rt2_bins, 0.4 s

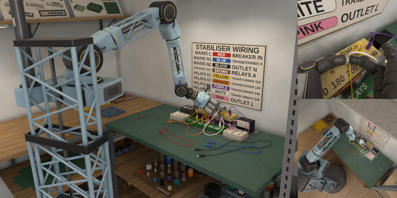R 753 -431 933, 41 -74 -54, -86 -51 3, 4, tips 0 -15 156, 30 95 177, 0 13 159, -30 97 175. Camera -857 -792 1505, 85 45 -29, 45 -89 -5

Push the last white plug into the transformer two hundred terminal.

0 128 127 132 128 128 128 255 128 128 128 128 128 128 128 128 128 128 127 128
